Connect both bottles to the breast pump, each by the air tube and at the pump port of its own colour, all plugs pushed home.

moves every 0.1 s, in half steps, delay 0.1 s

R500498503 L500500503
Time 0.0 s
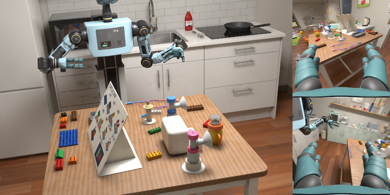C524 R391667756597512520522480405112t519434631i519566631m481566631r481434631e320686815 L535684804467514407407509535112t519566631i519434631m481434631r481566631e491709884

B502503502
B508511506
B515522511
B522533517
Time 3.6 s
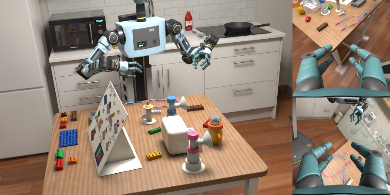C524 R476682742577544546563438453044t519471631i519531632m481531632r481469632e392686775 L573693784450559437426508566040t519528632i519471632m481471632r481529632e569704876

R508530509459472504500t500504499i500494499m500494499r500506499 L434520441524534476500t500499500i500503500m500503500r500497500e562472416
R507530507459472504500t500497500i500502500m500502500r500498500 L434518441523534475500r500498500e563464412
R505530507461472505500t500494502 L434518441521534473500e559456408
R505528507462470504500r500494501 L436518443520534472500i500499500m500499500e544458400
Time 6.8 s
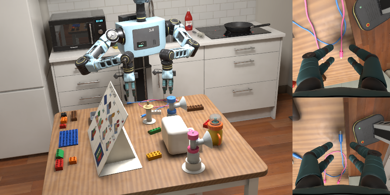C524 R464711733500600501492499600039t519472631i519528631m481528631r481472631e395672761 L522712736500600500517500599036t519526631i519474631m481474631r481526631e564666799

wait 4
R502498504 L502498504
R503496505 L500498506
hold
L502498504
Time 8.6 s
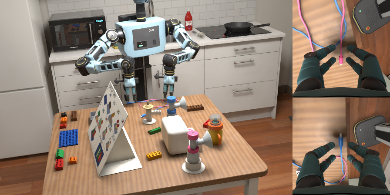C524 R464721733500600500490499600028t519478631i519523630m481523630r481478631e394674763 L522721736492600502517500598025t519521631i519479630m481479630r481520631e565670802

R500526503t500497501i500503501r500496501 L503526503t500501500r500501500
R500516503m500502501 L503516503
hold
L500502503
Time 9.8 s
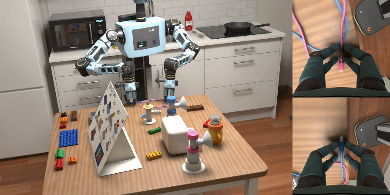C524 R464727734500600500490500600012t519487631i519515631m481515631r481485631e394676764 L522726736490600501517501598008t519512631i519488631m481484631r481514631e564672802

Rt500500499i500499499m500495500r500505500 Lt500495500i500506500m500506500r500496500
Rt500500499m500495500r500505500 Lt500495500i500506499m500506499r500496500
Rm500495500r500505500 Lt500494499i500507499m500506499r500496500
Rm500494500r500506500 Lt500494499i500502499m500501499r500501500
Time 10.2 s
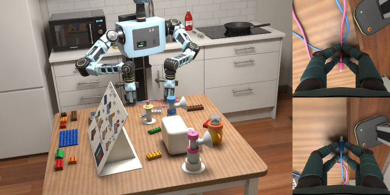C524 R464727734500600500490500600011t519487631i519514632m481510631r481490631e394676764 L522726736490600501517501598000t519508632i519492632m481489631r481510631e564672802

Rm500493500 Lt500497498i500504498m500502499r500498499
Rm500492499r500508499 Lt500493497i500510496m500508497r500493497
Rt500503499i500496499m500493497r500507497 Lt500491495i500515493m500513495r500487495
Rt500507498i500491497m500488494r500513494 Lt500490496i500516493
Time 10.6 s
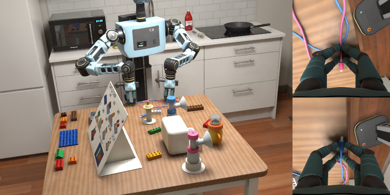C524 R464726734500600500490500600012t519487631i519515631m481509633r481490633e394675764 L522726736490599501517501598000t519507632i519491632m481490631r481510631e565672803

Rt500509497i500487496m500484492r500516492
Ri500488495
hold
hold
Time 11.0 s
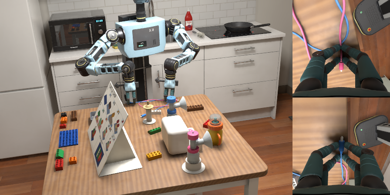C524 R464726734500600500490500600009t519489631i519513631m481509633r481491633e394676764 L522726736490599501517501599000t519507632i519491632m481491631r481509631e564672802

R501494501t500508497 L502496504
R501486501 L500488506
R507474501499496501500 L499476513
R514466502499492501500 L498466523500500497500e510500504
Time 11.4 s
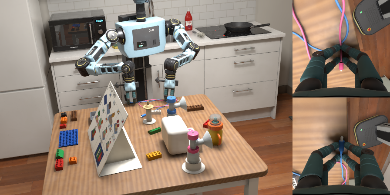C524 R464726734500600500490500600008t519489631i519513631m481509633r481490633e394675763 L522726736490599501517500598000t519507632i519491632m481491631r481509631e565672803

R531470501500486500500 L495466541500500494500
R548478497500478500500 L492470557500500494500
R562490494500472500500 L491476567500500492500
R570496493500468500500 L488480573500500492500
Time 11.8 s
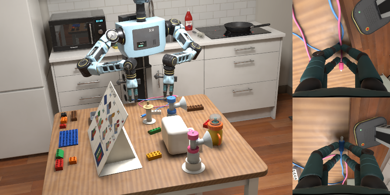C524 R468721733500600500483500599008t519489631i519513631m481509633r481490633e398676761 L521721741492600501517501598000t519507632i519491632m481491631r481509631e568673804

R572498495499466499500 L490480574501500490500
R572498495499466499500 L490482571500498492500e528490511
R570498493499466499500 L492486560501500493500
R568500493499470499500 L494490546501500496500
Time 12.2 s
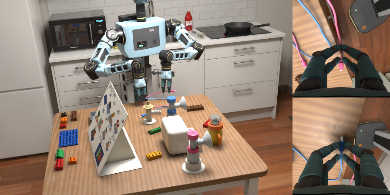C524 R480721732500600500465500594008t519489631i519513631m481509633r481490633e409679756 L519717753498600500517500599000t519507632i519491632m481491631r481509631e573673808

R555500496499476499500 L497494527
R540498498499482499500 L498496514
R521498500
hold
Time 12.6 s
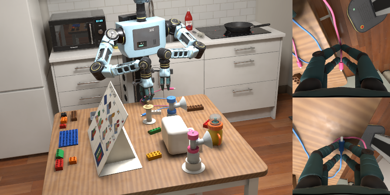C524 R490721731500600500451500587008t519489631i519513631m481509633r481490633e418680754 L519716758500600500517500599000t519507632i519491632m481491631r481509631e575672808

hold
hold
R501500501500502500500 L494500497
R501502501500504500500 L485502492
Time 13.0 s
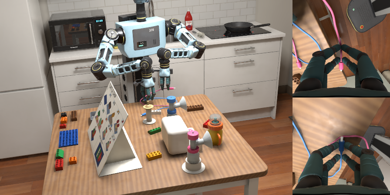C524 R491721731500600500449500586008t519489631i519513631m481509633r481490633e419680753 L518716758500600501517499599000t519507632i519491632m481491631r481509631e575672808

R504504501500508500500 L472502486
R504506501499512501500 L464502481
R504508501499512501500 L458504478
R501510501500512500500 L458504475
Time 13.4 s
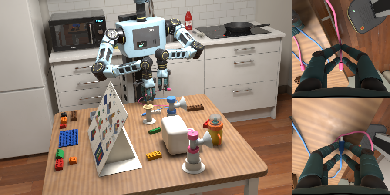C524 R492722730500600500453500589008t519489631i519513631m481509633r481490633e420681753 L514717755500600501517499599000t519507632i519491632m481491631r481509631e572672806

R501514501 L465504479
R501518501500506500500 L471502485
R501518501 L483500492
R500516503m500485493
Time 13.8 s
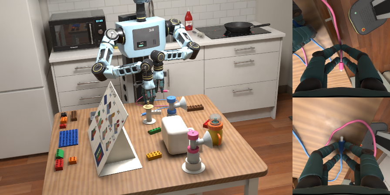C524 R492724730500600500458500591008t519489631i519513631m481509633r481490633e420682754 L508717752500600501517499599000t519507632i519491632m481491631r481509631e565671802

R500510503t500503498i500494497m500492495r500509495
Rt500494500i500503500m500505498r500496498
Rt500488500i500510500m500514498r500487498
Rt500488500i500511500m500516499r500484499
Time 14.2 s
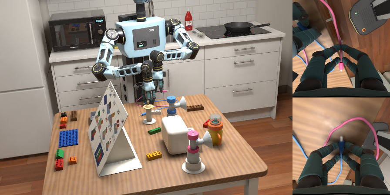C524 R492726730500600500458500591013t519486631i519515631m481510631r481490631e420682754 L507717751500600501517499599000t519507632i519491632m481491631r481509631e564671802

Rr500487500
Rt500497500i500504500m500506500r500494500
hold
hold
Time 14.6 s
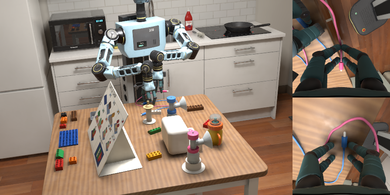C524 R492726730500600500458500591032t519476631i519524631m481524631r481476631e420682754 L507717751500600501517499599000t519507632i519491632m481491631r481509631e564671802

hold
R501490501
R503480500t500498500i500502500m500502500r500498500
R511466494500506500500
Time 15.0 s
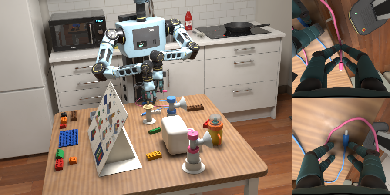C524 R492726730500600500458500591032t519476631i519524631m481524631r481476631e420682754 L507717751500600501517499599000t519507632i519491632m481491631r481509631e564671802

R522460487500512500500
R539464481500524500500e545478476
R554472476500534500500
R565478472500540500500
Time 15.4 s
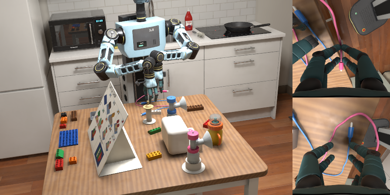C524 R496720728500600500466500594036t519474631i519526631m481526631r481474631e424680752 L507717751500600501517499599000t519507632i519491632m481491631r481509631e564671802

R572482470500544500500
R575484470500546500500
R573486469497546500500
R573486469497548500500
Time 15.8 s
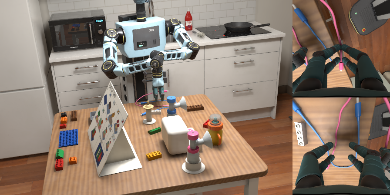C524 R508717722500600501491499600036t519474631i519526631m481526631r481474631e436678750 L507717751500600501517499599000t519507632i519492632m481491631r481509631e564671802

R572486470497546500500
R571488469499546499500
R566488471499542499500
R554490479499536499500
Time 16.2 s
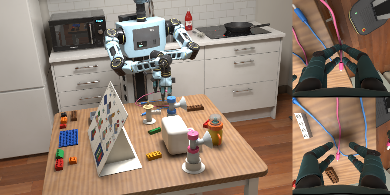C524 R520715717499600501517499598036t519474631i519526631m481526631r481474631e451674750 L507717751500600501517499599000t519507632i519492632m481491631r481509631e564671802

R539492487499526499500
R522494493
hold
hold
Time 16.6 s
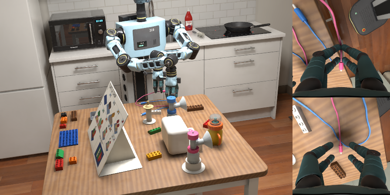C524 R526714714500600501531499595036t519474631i519526631m481526631r481474631e460670751 L507717751500600501517499599000t519507632i519492632m481491631r481509631e564671802

hold
hold
hold
R499500501
R497500500
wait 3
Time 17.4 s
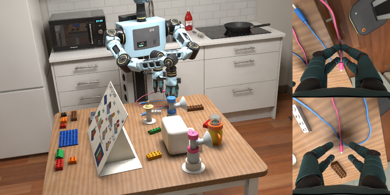C524 R526714714500600501531499595036t519474631i519526631m481526631r481474631e460669751 L507717751500600501517499599000t519507632i519492632m481491631r481509631e564671802

R499506501500498503500t500505500i500496500m500495500r500505500 L509498508
R500518500 L518498513
R504530498500494506500t500505500i500496500r500505500 L525500517
R504540498500494508500t500501500 L525500517
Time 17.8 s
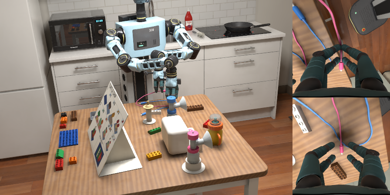C524 R526716714499600501531500595029t519478631i519523631m481522631r481478631e460669751 L509717752500600500517500599000t519507632i519492632m481491631r481509631e566671802

R504544498500494508500t500505499i500493498m500493498r500508498 L518500513
R501544501t500502500i500498500m500498500r500502500 L509498508
R500536503t500500501m500500501r500499500
R497528503t500498501i500502501m500502501r500497501
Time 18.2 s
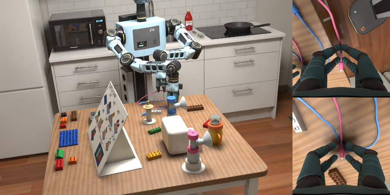C524 R527724713494600501528500596021t519481631i519519630m481518630r481482630e465669753 L512717754500600500517500599000t519507632i519492632m481491631r481509631e569671804

R499516501
hold
hold
Rt500506499i500496500m500495500r500505500
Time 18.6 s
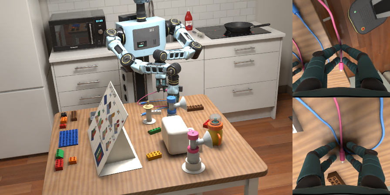C524 R527726713495600501528500596025t519479632i519520631m481520631r481480631e465670754 L512717754500600501517499599000t519507632i519492632m481491631r481509631e569671804

hold
Rt500506500i500496500r500505500
Rt500505500i500496500m500495500r500505500
Rt500504500i500496500m500495500r500505500
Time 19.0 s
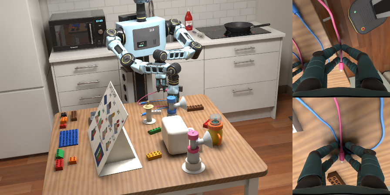C524 R527726713495600501528500596015t519486631i519517631m481516631r481484631e465670754 L512717754500600501517499599000t519507632i519492632m481491631r481509631e569671804

Rt500505500i500496500m500495500r500505500
Rt500505500i500496500m500499500r500501500
Rt500505500i500496500
Rt500505500i500496500m500500499
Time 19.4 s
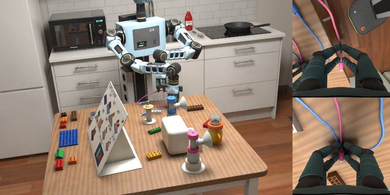C524 R527726713495600501528500596005t519491631i519512631m481514632r481487632e465670754 L512717754500600501517499599000t519507632i519492632m481491631r481509631e569671804

Rt500505500i500496501
Rt500506500i500496500
R499494501500498500500t500501500i500494500
R497488497500494500500t500501499i500493499
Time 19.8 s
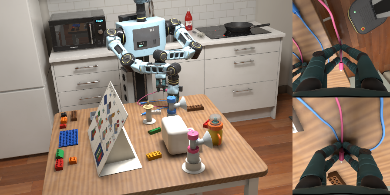C524 R527726713495600501527501596000t519494632i519511632m481515631r481487631e465670754 L512717754500600501517499599000t519507632i519492632m481491631r481509631e569671804

R493486481500484500500i500492499
R489486464500472500500i500492499
R489494452500466500500t500504498r500501499
R489500452500464500500t500508497i500492496m500495498r500507498
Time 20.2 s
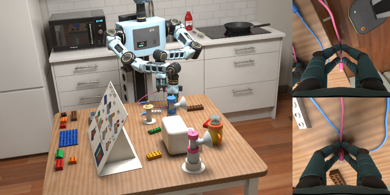C524 R526725709494600501517500599000t519491633i519507633m481515631r481486631e466667754 L512717754500600501517499599000t519507632i519492632m481491631r481509631e569671804

R491506465499474499500t500511495i500487493m500490496r500512495
R492510482499484499500t500511495i500486492m500489496r500512495
R494508495t500505497i500492495m500493498r500506497
Rt500494499i500504498m500501500r500497500
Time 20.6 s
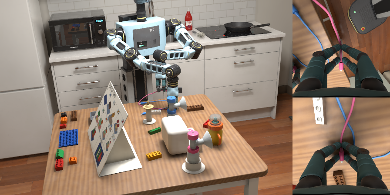C524 R525726703495600500503500600000t519493632i519508633m481514630r481489631e472662755 L512717754500600501517499599000t519507632i519492632m481491631r481509631e569671804

R497500503t500487499i500512498m500507500r500491500
Rt500486499i500514499m500508500r500490500
Rt500490500i500513500
Rt500496500i500506500r500496500
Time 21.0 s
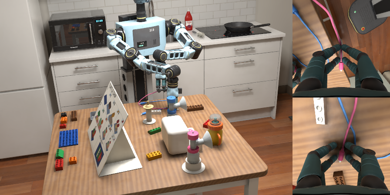C524 R525726702495600500502500600022t519481631i519518631m481519631r481481631e472662755 L512717754500600501517499599000t519507632i519492632m481491631r481509631e569671804

Ri500501500m500501500
R496498504
R488498505500500497500t500501500
R476496506500500494500
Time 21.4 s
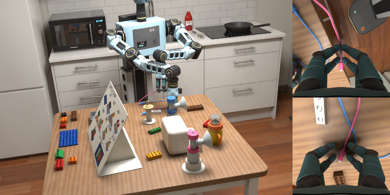C524 R525726702495600500502500600027t519478631i519522631m481521631r481478631e472662755 L512717754500600501517499599000t519507632i519492632m481491631r481509631e569671804

R465496506500500492500
R462494506500500492500
R471496506
Rr500501500
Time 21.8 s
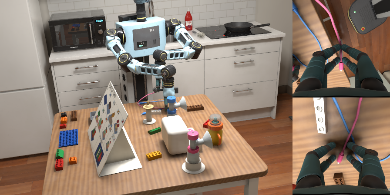C524 R520726703499600499502501600026t519479631i519521631m481521631r481478631e461668751 L512717754500600501517499599000t519507632i519492632m481491631r481509631e569671804

R493498505
hold
hold
hold
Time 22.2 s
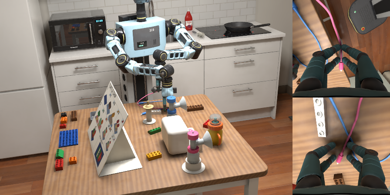C524 R519726703500600500502500600026t519479631i519521631m481521631r481479631e458670750 L512717754500600501517499599000t519507632i519492632m481491631r481509631e569671804

hold
hold
L499500501
hold
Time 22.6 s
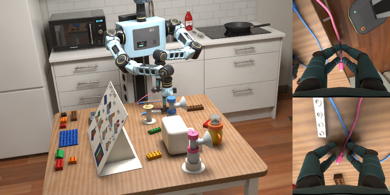C524 R519726703500600500502500600026t519479631i519521631m481521631r481479631e458670750 L512717754500600501517499599000t519507632i519492632m481491631r481509631e569671804

hold
hold
R495498506500512503500r500499500
R491498508500526506500t500503499i500495499m500495499r500504499
R488500511502532507500t500504500i500496500m500496500r500504500
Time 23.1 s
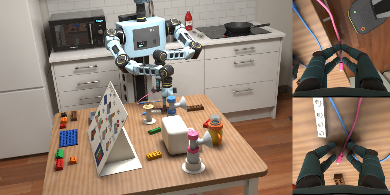C524 R519726703499600500504500600026t519479631i519521631m481521631r481479631e458670750 L512718754500600501517499599000t519507632i519492632m481491631r481509631e569671804

R489500509502528507500i500496500
R492502506500518506500t500503501i500497501m500497501r500503501
R495502506500510503500t500502499i500496499m500497499r500503499
R497504503t500501500i500498500m500498500r500501500
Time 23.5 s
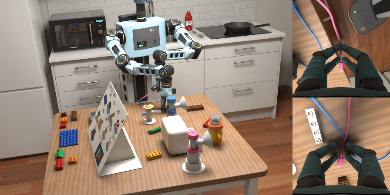C524 R517726704496600501520500598018t519483631i519517631m481518631r481483631e458670751 L512718754500600501517499599000t519507632i519492632m481491631r481509631e569671804

Rt500503499i500495499m500496499r500504499
R499504501t500498501i500501501m500501501r500498501
Rt500502500i500495499m500496499r500504499
R499504501t500499501i500500501m500501501r500499501
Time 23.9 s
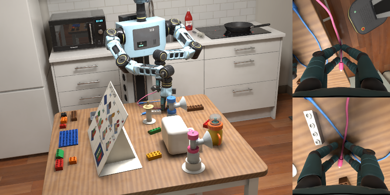C524 R517726704495600501522500598014t519485630i519515631m481515630r481486630e459670751 L512717754500600501517500599000t519507632i519492632m481491631r481509631e569671804

Rt500504500i500496500m500496500r500503500
Rt500504501i500501501m500497501r500503501
Rt500505500i500501500m500496500
Rt500505500m500496500r500504500
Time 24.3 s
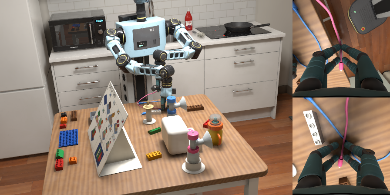C524 R517726704495600502522500598011t519487631i519515631m481513631r481487631e459670751 L512717754500600501517500599000t519507632i519492632m481491631r481509631e569671804

Rt500506500m500495500r500505500
Rt500505500i500501501m500501500r500501500
Rt500505500i500502501m500501500
Rt500506500
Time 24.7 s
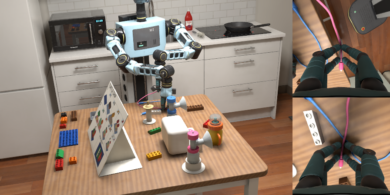C524 R517726704495600502522500598006t519494631i519516630m481510632r481489632e459670751 L512717754500600501517499599000t519507632i519492632m481491631r481509631e569671804

Rt500502499i500499500m500496499r500504499
Rt500504497i500493498m500490496r500510496
Rt500507496i500488496m500485494r500514494
hold
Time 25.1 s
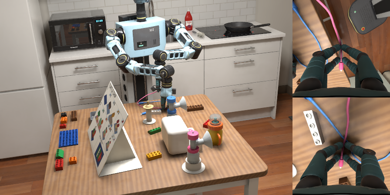C524 R517726704495600502522500598002t519497631i519516630m481510631r481491631e459670751 L512717754500600501517500599000t519507632i519492632m481491631r481509631e569671804

hold
hold
hold
hold
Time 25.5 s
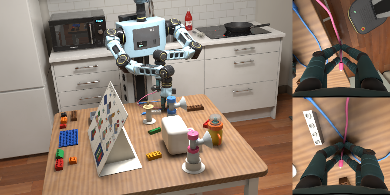C524 R517726704495600502522500598000t518499630i519515630m481510631r481491631e459670751 L512717754500600501517500599000t519507632i519492632m481491631r481509631e569671804

R497486500t500508495i500484494m500482492r500517492 L491484498t500487494i500520490m500517492r500483492
R494464500t500509495i500483493m500481491r500518491 L480468495t500487493i500521489m500518491r500482491
R481432497t500508496i500486495m500483493r500516493 L464438492i500522489e476456470
R464408495t500505498i500492498m500489496r500510496 L453416490500498500500e471428461
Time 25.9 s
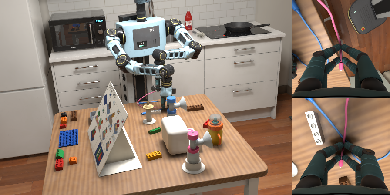C524 R517725704495600501522500598000t518498630i519514630m481509631r481492631e458670750 L511716753500600501517499599000t519507632i519492632m481491631r481509631e568670803

R451390491t500504498m500490496r500509496 L458408487499492501500e475424465
R447384490t500506497i500490496m500488494r500511495 L475416483496484504500t500486493
R456380493t500507497i500489496m500486494r500513494 L506438478493474507500
R468376493t500508496i500487495m500484493r500515493e479434476 L534458477491466510500
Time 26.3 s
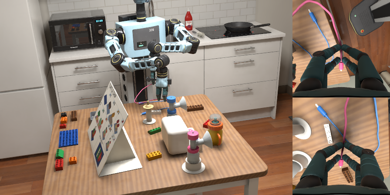C524 R510708702496600501522500598000t518498630i519514631m481510631r481492631e451666747 L504702751499600500513500599000t519507632i519492632m481491631r481509631e564660798

R483372498t500509495i500485494m500482492r500517492e487414475 L554470476489460512500
R493370502t500510495i500484493m500481491r500518491e495400479 L563476478488456513500
R496376504e498400487 L564476479488456513500
R497390503500508500500i500484493e505406491 L566474481488456513500
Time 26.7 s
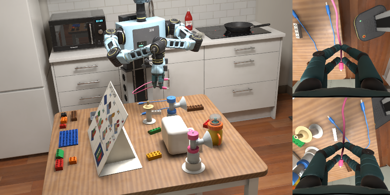C524 R506688701495600501521500598000t518498630i519513631m481509631r481492631e448654743 L511696746494600493491506599000t519507632i519492632m481491631r481509631e570658800

R497426503499544501500t500507497i500489496m500486494r500513494e501420499 L567474482488456513500e535500518
R500460503496584502500t500504498i500494497m500491496r500509496e500436500 L567472482488456513500
R500486503495616503500t500505498i500493497m500489495e500464503 L567472485488456513500
R499494501493630502500t500506497i500490496m500487494r500512495e504484501 L567470488488456513500
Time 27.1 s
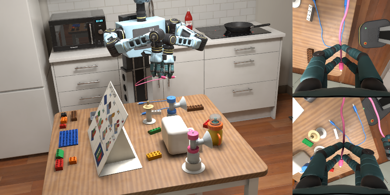C524 R506674701495600501541501591000t518498631i519514631m481509632r481492631e447640742 L522691743489598484466511593000t519507632i519492632m481491631r481509631e578659805

R499498501493634502500t500507496i500488495m500485493r500513494e503490503 L569466489488456513500
R497500503493636502500t500508496i500487495m500484493r500515493 L569464492487456515500
R499498504493636502500t500509495i500485494m500482491r500517492e503494503 L569464495487458515500
R499498504493636502500t500510495i500483493m500480490r500518491 L568464496487458515500
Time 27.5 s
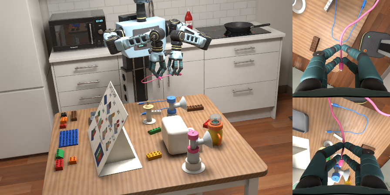C524 R506673701494600501592505538000t518498630i519514630m481509632r481492631e447638742 L533686740486595474442513581000t519507632i519492632m481491631r481509631e586660811

R500498503493636502500 L568462499487458515500
R500500503493636502500i500484493 L567460501487458515500
R497500503493636502500e508502500 L568458505487458515500
R497500503493636502500 L567456506485460516500
